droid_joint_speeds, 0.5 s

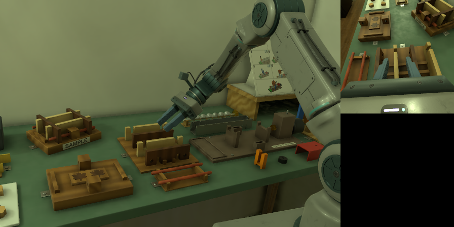R joints -2 47 -2 90 -121 -67 -133, 610 180 966, -9 77 -63, 99 12 0, 42. Torso joints 556. Base. Camera -288 500 1377, 87 -33 -36, -32 -94 8

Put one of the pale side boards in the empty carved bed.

[-0.01, 0.12, 0.04, 0.05, 0.07, 0.12, -0.14, 0.62, 0.000, 0.000, 0.000, 0.000]
